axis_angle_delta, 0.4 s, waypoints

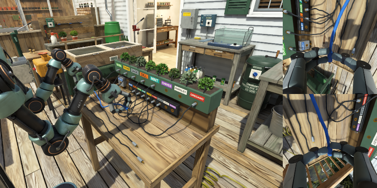R 500 -252 202, 53 -13 -84, 85 1 53, 5, tips 0 -13 130, 12 8 131, -12 11 132. L 499 211 202, 55 -5 -84, -84 -8 -54, 6, tips 0 13 131, 12 -9 132, -12 -11 132. Base. Camera 138 -826 629, 56 69 -47, 77 -64 -3

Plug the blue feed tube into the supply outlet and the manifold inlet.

right position: 0.1 0.0 0.0; rotation: 0.57 0.81 -0.09 0.1; gripper: 0.0; thumb: 0.0 2.5 -2.1; index: 0.0 -1.9 -1.4; middle: 0.0 -2.3 -1.5
left position: 0.1 0.0 0.0; rotation: -0.94 -0.04 -0.34 0.2; gripper: 0.0; thumb: 0.0 -1.9 -1.4; index: 0.0 1.6 -1.0; middle: 0.0 1.8 -1.1
base: 0.0 0.0 0.0
